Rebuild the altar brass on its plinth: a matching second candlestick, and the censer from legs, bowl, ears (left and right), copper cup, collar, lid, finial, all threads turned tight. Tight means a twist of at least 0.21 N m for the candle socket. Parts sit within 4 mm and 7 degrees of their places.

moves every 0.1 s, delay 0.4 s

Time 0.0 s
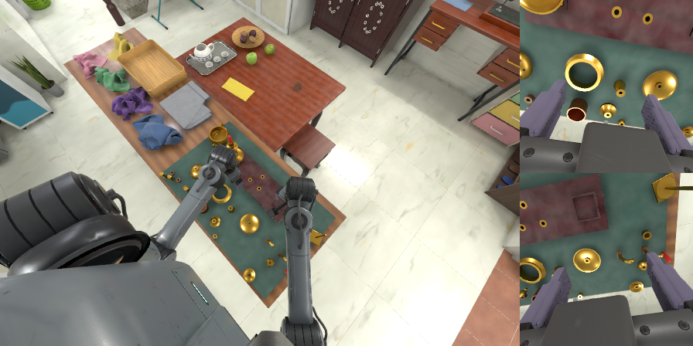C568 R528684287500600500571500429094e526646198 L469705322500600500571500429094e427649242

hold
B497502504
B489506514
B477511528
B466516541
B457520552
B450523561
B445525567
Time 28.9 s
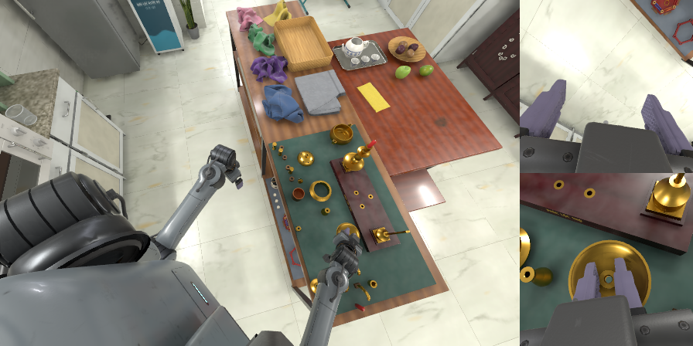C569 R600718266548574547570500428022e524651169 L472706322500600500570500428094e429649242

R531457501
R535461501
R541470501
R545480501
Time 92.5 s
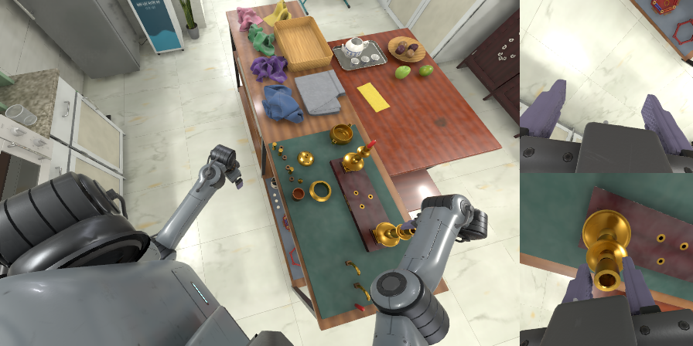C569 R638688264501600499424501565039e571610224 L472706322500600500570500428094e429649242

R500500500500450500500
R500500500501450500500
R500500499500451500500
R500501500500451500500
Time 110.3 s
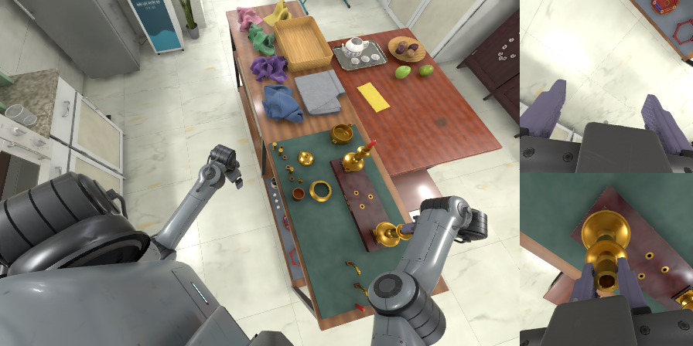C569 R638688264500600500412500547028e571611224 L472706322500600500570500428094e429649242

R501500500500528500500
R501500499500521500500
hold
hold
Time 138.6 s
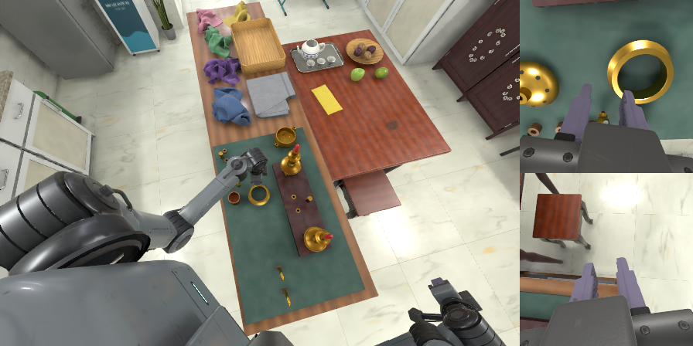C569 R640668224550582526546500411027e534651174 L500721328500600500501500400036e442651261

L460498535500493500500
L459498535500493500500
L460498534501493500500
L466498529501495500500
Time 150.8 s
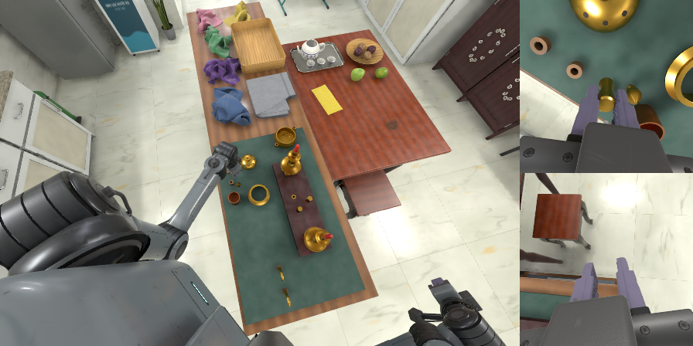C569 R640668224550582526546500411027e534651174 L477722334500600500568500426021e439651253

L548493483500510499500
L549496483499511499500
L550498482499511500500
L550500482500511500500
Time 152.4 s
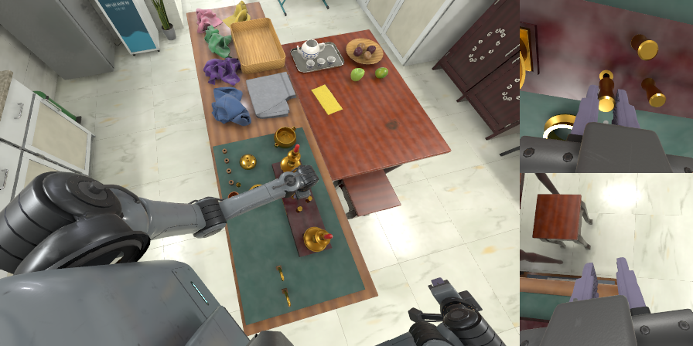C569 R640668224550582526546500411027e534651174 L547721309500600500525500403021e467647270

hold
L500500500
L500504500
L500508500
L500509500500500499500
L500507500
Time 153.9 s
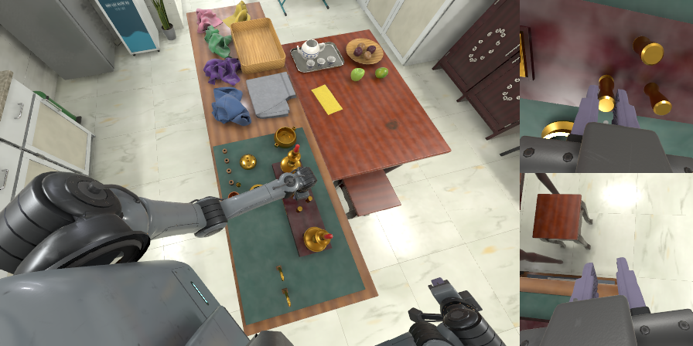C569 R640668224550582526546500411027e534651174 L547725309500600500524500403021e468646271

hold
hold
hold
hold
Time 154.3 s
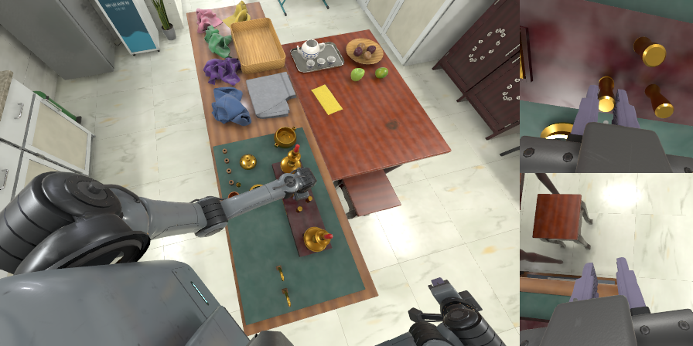C569 R640668224550582526546500411027e534651174 L547726309500600500524500403021e468646271

hold
hold
hold
L500493500
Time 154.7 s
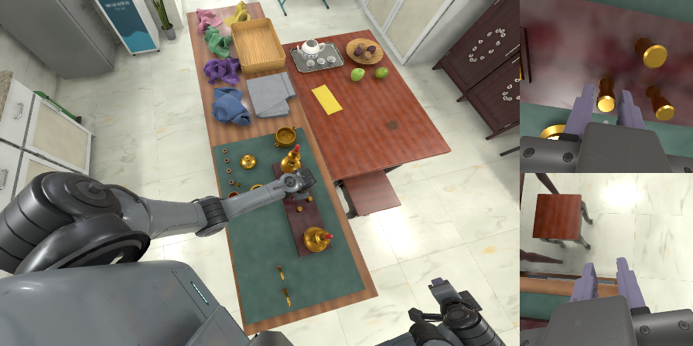C569 R640668224550582526546500411027e534651174 L547727309500600500524500403032e469646271

L498485501
L488477508
L476473515500502500500
L466476522501505501500
L460483526502507501500
L456490528503509501500
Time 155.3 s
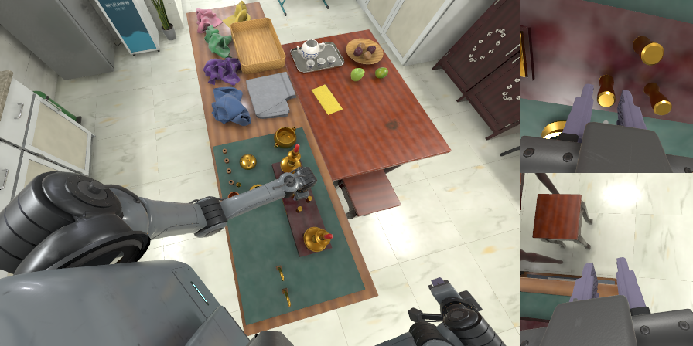C569 R640668224550582526546500411027e534651174 L547724309501600500524500403032e467646270

L454494529503510501500
L454497529503510500500
L455498529503510500500
L455499529503511501500
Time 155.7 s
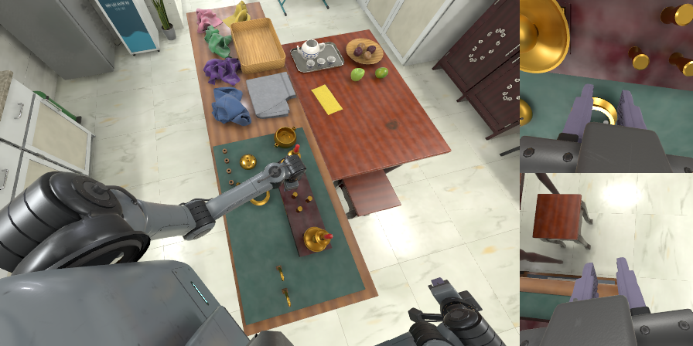C569 R640668224550582526546500411027e534651174 L533713318500600502518502402032e457649269

L455500530503511500500
L455500529503510500500
L455501528503510500500
L455501529503510500500
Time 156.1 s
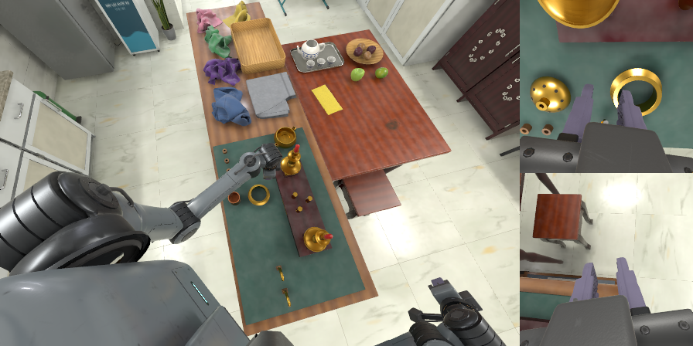C569 R640668224550582526546500411027e534651174 L512712331500600506503506400032e446651267

L455501529503510500500e494500499
L455502529503510499500e495499501
L456503528503510499500e495499507
L455503530503510499500e493498512
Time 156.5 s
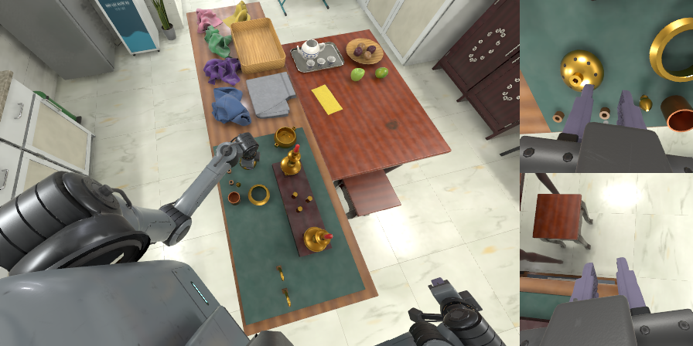C569 R640668224550582526546500411027e534651174 L492712344502599511486511402032e439651266

L455503530503510499500e492497516
L455504529503510499500e489496519
L456504529503510499500e486495522
L456504529503510499500e483493525
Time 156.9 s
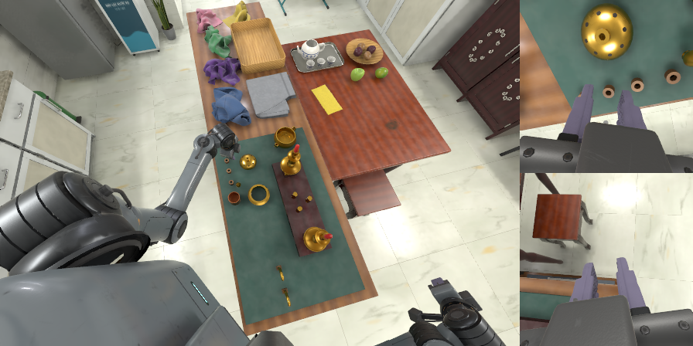C569 R640668224550582526546500411027e534651174 L472713357505599514471515406032e437651267

L455505529503510499500e480490527
L456505528503510499500e478487529
L457504527502508499500e478484530
L463503523501505499500
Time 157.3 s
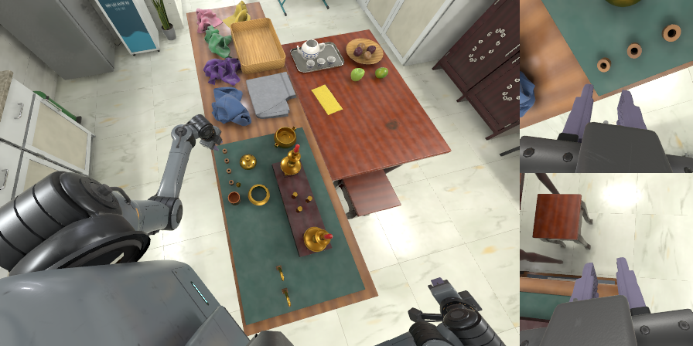C569 R640668224550582526546500411027e534651174 L452714370510598518457520412032e433649276

L471502518501503500500
L481502512
L490502506
L496501502
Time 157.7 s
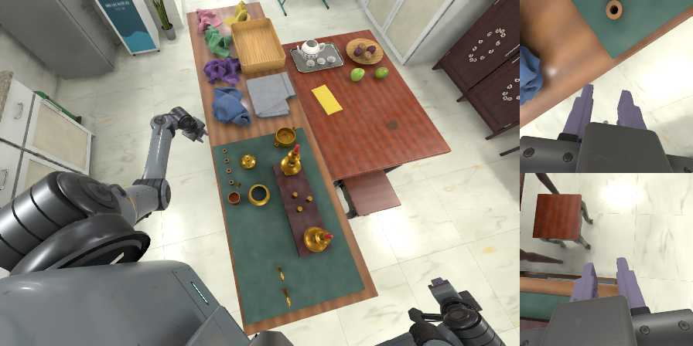C569 R640668224550582526546500411027e534651174 L433717382514597520445524420032e424643289

hold
L500500500
hold
hold
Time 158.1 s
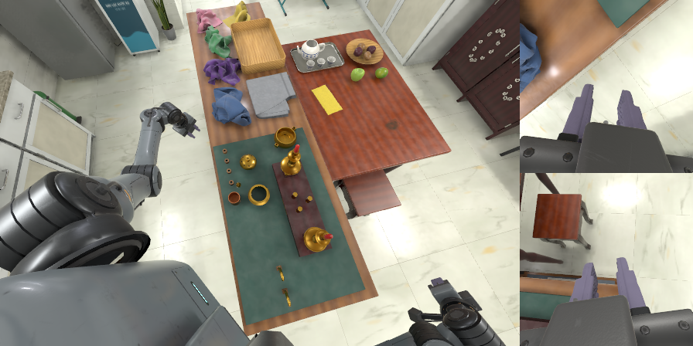C569 R640668224550582526546500411027e534651174 L424718388515597520443525422032e419639296

B500501494
B500503483
B501504470
B501506459
B502507449
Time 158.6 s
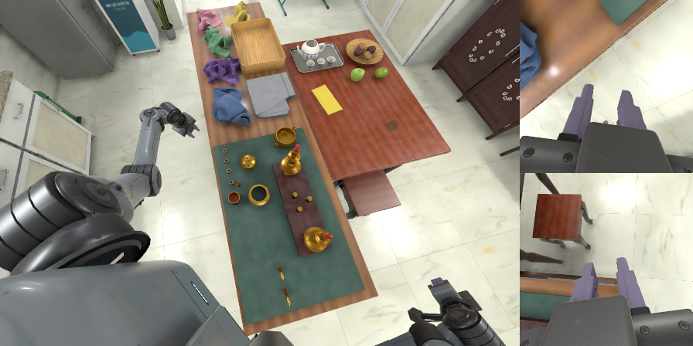C569 R640668223551582526546500411027e534651174 L423718388515597520443525422032e419639296

B502508440
B502509433
B503510429
B503510426
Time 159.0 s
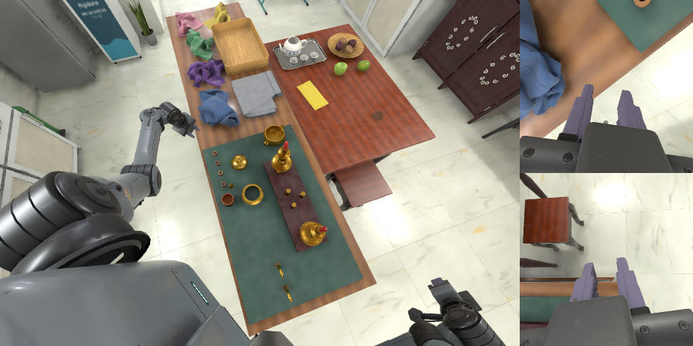C569 R634668224551582525544500410027e528652177 L421718393515597520441525423032e413639299

B503510424
B503510425
B502510429
B502509435
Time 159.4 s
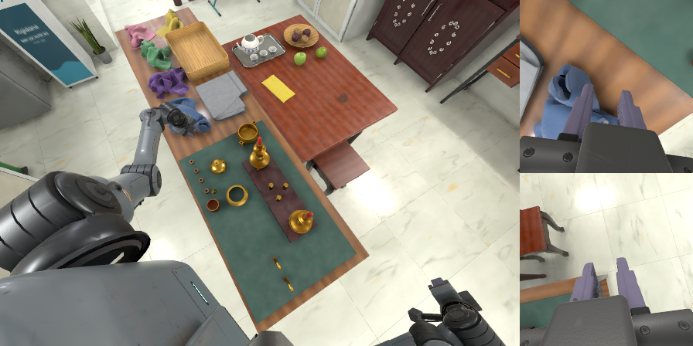C568 R634667223551582525543500410027e528650178 L422717394515597519441525423032e413638300

B502508441
B502506449
B502505460
B501504471
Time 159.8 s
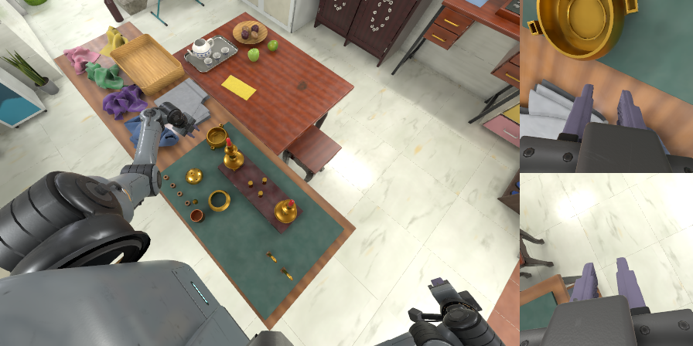C569 R635668221551582526545500411027e530651174 L420718388515597520442525422032e412639294

B500503483
hold
hold
hold
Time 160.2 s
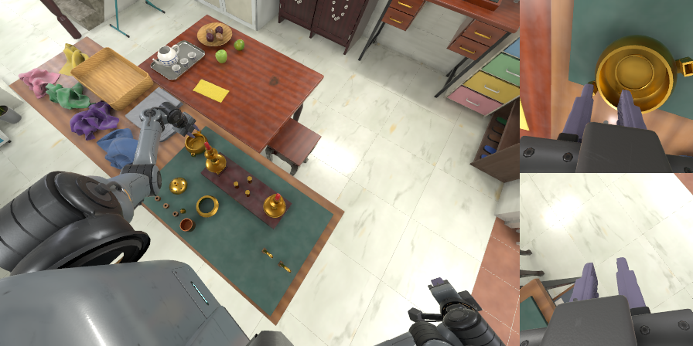C568 R635667225551582526546500411027e529650177 L418717391515597520443525422032e413638298

hold
L501508501500499500500
L501517503
L503525505
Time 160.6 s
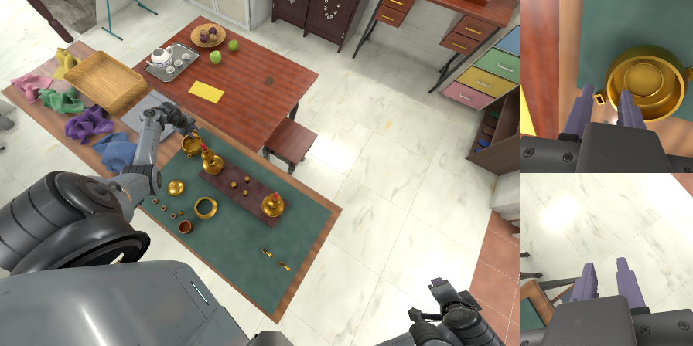C569 R635669226550582526546500411027e529652177 L418719391515597520443525422032e413640299

L504529506
L503524504
L501514502501499500468
L500506501
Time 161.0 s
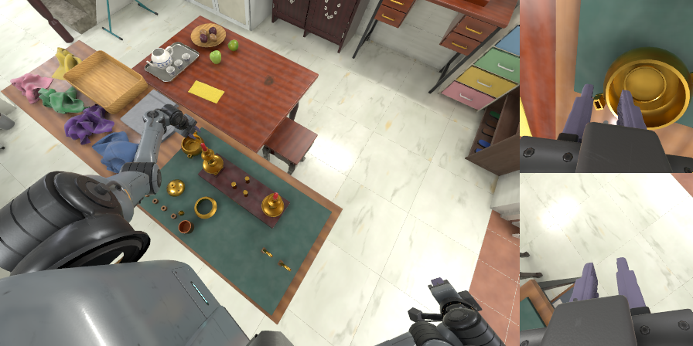C569 R635669226550582526546500411027e529652176 L418724392515597520444525421032e413639300

L500503500500500500500
hold
hold
hold
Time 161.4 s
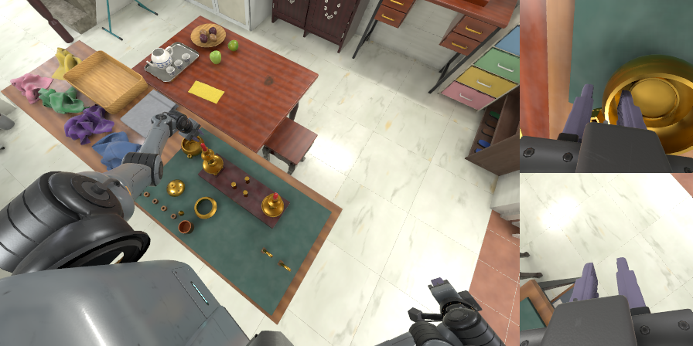C569 R635669226551582526546500411027e529652176 L419733393515597521444525421032e415636306

hold
hold
hold
hold
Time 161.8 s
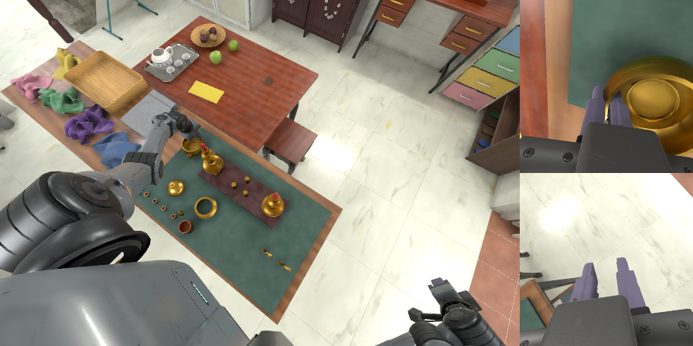C569 R635669226551582526546500411027e529652176 L420733393515597521444525421009e415636307

L500493500
L501484499
L508471500
L518463500499499501500e508513482
L532462497499494501500
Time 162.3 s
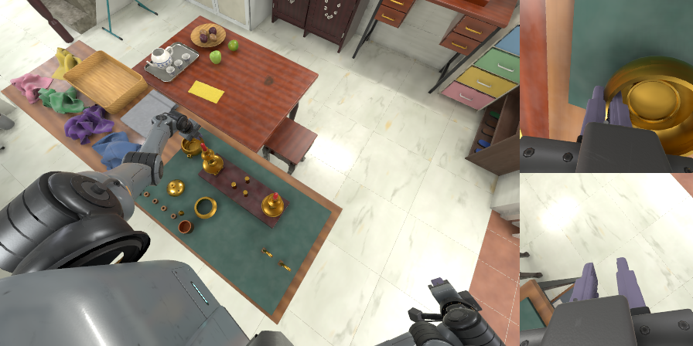C569 R635669226551582526546500411027e529652176 L420733393515597521444526421008e415636306

L543468494499489500500
L549474493499486500500
L550476494500484500500
L550478492500484500500
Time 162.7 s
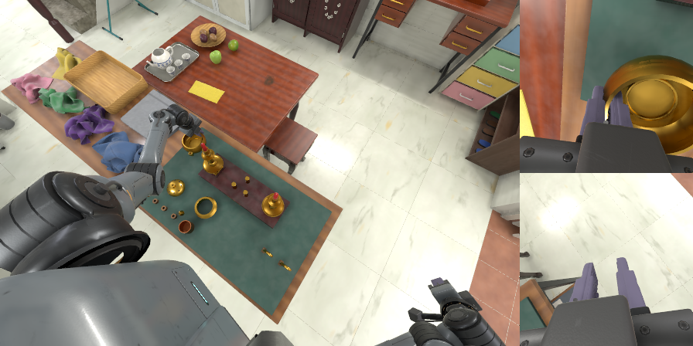C569 R635669226550582526546500411027e529652176 L425721392514597521446526420009e416640300

L549481488499484501500
L548483484499483501500
L547485480500483500500
L545489473500484500500
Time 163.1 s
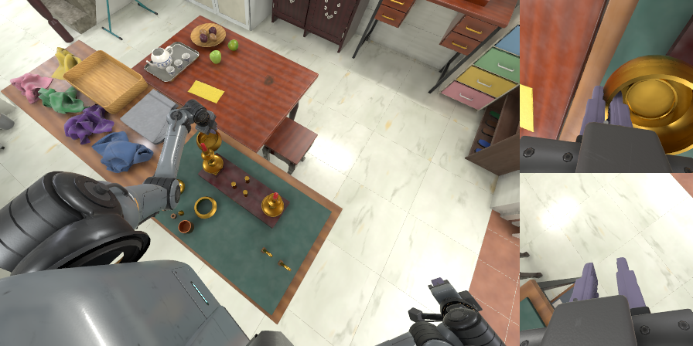C569 R635669226551582526546500411027e529652176 L446710389510597524466526410009e426646291

L541493468499484500500
L536497462499484500500
L530500457499484500500
L517503452499484500500
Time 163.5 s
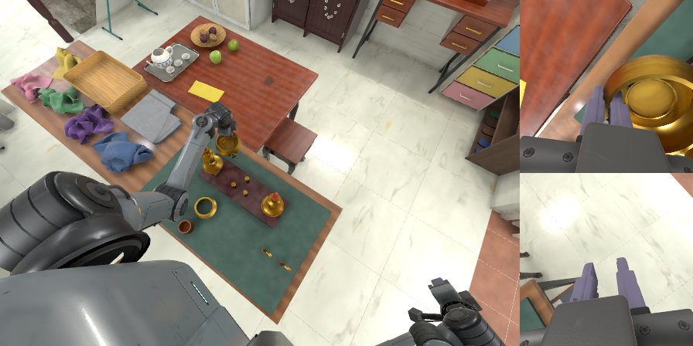C569 R635669226551582526546500411027e529652176 L468704381503596526490527404009e432649284

L504505450499484500500
L489508452499485500500
L480509456498487500500
L479509465498491500500
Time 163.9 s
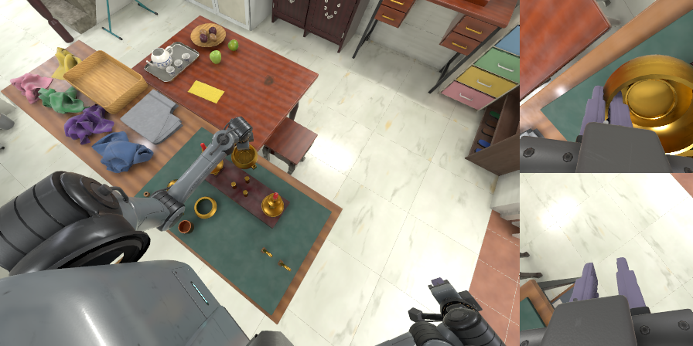C569 R635669226551582526546500411027e529652176 L483704363496596527515527405009e429650279

L484508473499495500500
L491507484
L496505494
L500502499
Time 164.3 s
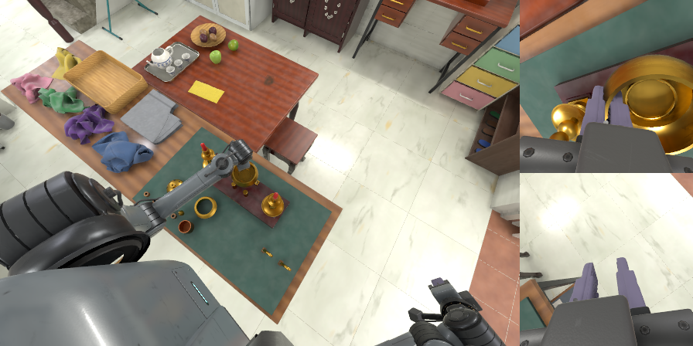C569 R635669226550582526546500411027e529652177 L477708342490596525536526410009e416650270

hold
L500498499498500499500
hold
hold
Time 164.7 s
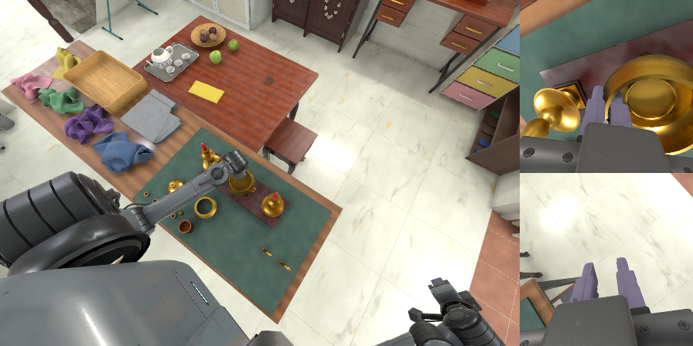C569 R635669226550582526546500411027e529652177 L474712336489596525538527411009e409648267

hold
L501501500498500499500
L501504500
L501505499498500499500
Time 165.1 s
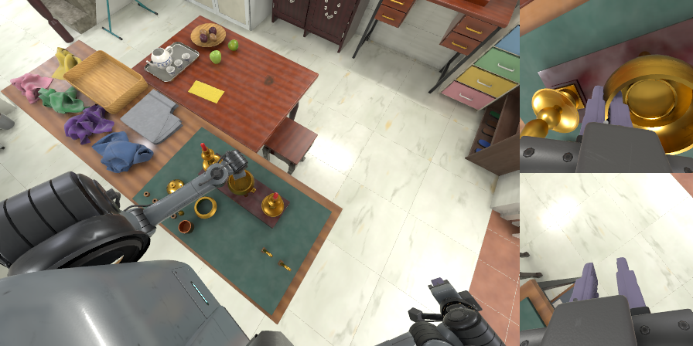C569 R635669226551582526546500411027e529652177 L474712336490597524538526411009e410648266

L500505500
L501504500
L501503500
hold
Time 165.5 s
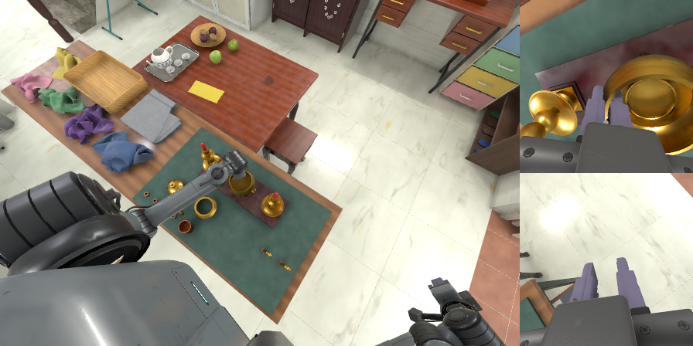C569 R635669226551582526546500411027e529652176 L474714336490597523538525411009e411649265

hold
hold
L501501500499500500515
hold
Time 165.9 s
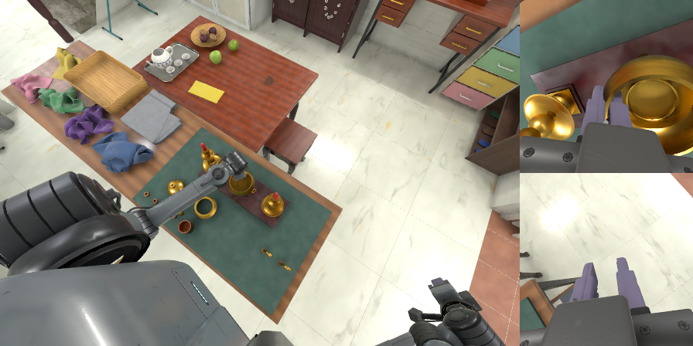C569 R635669226551582526546500411027e529652176 L474716336491597522538524411009e412649264

hold
hold
hold
hold
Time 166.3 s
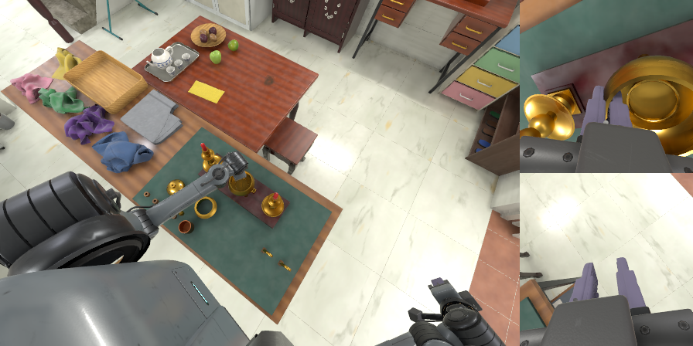C569 R635669226550582526546500411027e529652176 L474716336490597523538525411008e412649265

hold
hold
L499500500
hold
hold
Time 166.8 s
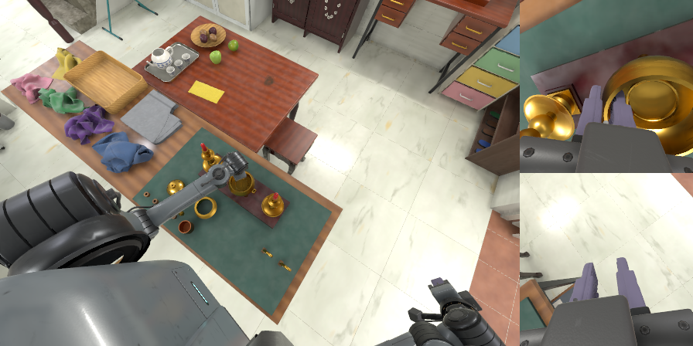C569 R635669226550582526546500411027e529652176 L474717336491597522538524411022e412649265

hold
L500493500500500500506
L500485498
L500478488
L499474475500502500500
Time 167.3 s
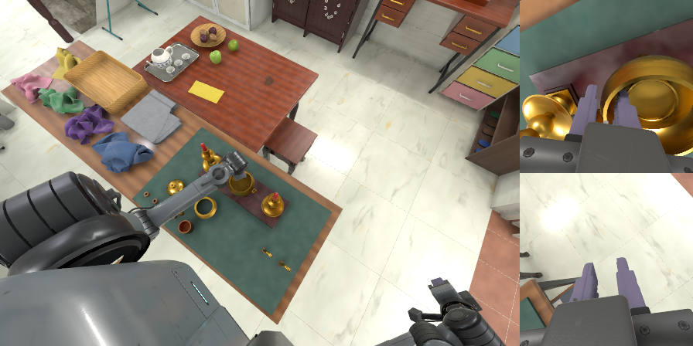C569 R635669226551582526546500411027e529652176 L474717336491597522538524411024e412649264

L499475463499506500500
L501479456497510500500
L507485453496513500500e480491492
L513491451496515500500e483491500
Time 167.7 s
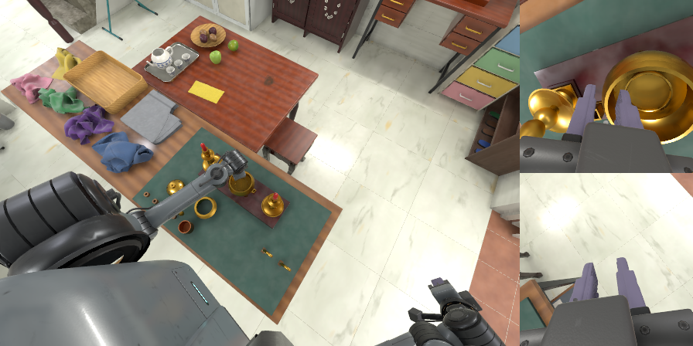C569 R635669226551582526546500411027e529652176 L474711333491597522538524411030e410649263

L519497452496516500500e489495506
L523503453496515500500e498500510
L528508455496515501500e508504512
L530511457496515501500
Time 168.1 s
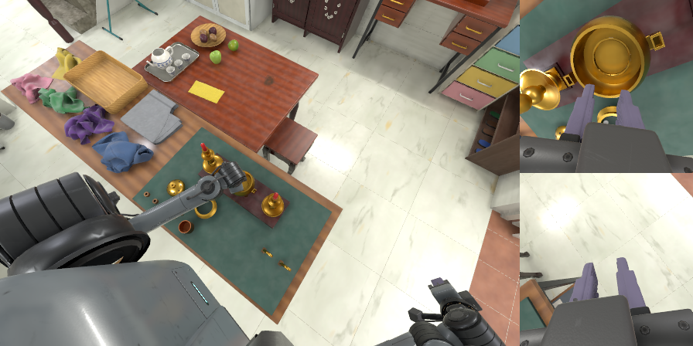C569 R635669226550582526546500411027e529652177 L475701315494598520525521405030e400645259

L531512458496515501500
L531512458496515501500
L531512457496515501500
L531512457496515501500
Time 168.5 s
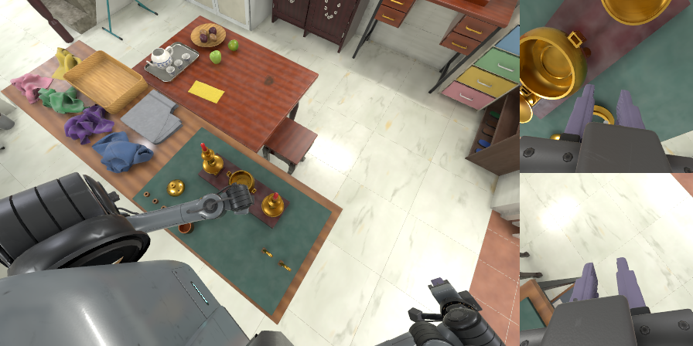C569 R635669226550582526546500411027e529652176 L485702294497599515502516401030e399644264

L530512458496515502500
L530512458496515502500
L530512458497515502500
L530512458497515502500
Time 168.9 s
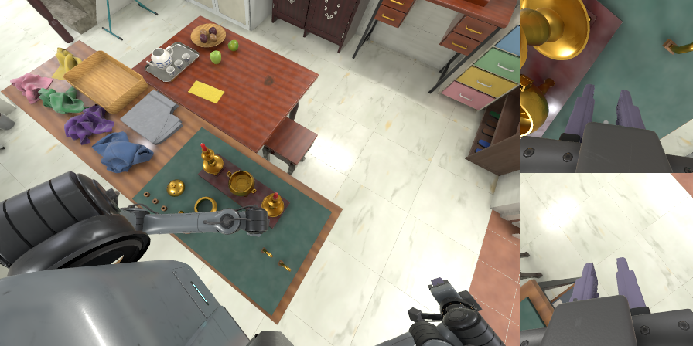C569 R635669226551582526546500411027e529652176 L498707275498599511479510403030e409648268

L529511460497514502500
L527510462497512501500
L522509468498508501500
L517507475499505501500
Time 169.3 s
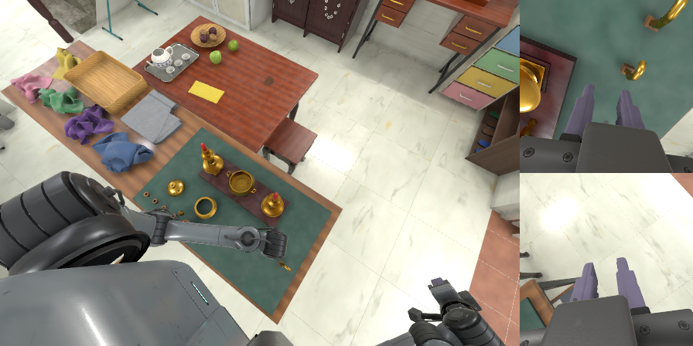C569 R635669226551582526546500411027e529652176 L512713256497600506457504410030e424652266

L512504484
L507502491
hold
hold
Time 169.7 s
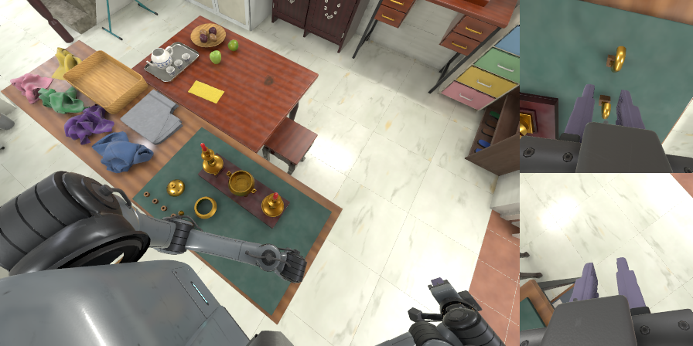C569 R635669226551582526546500411027e529652176 L523718240495600504441500419030e439653261

hold
L500506500500499500500
L500513500500498500500
L500520500
